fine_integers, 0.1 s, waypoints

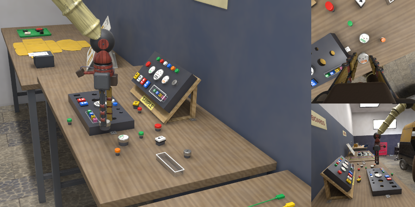R 509 -307 957, 0 -1 -100, -72 -70 1, 40. Camera -248 -1361 1545, 64 67 -38, 73 -68 2
50944,-30729,95677,28856,-12210,-23,3971

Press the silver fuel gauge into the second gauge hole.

56807,-23104,95608,29724,-10256,30,130
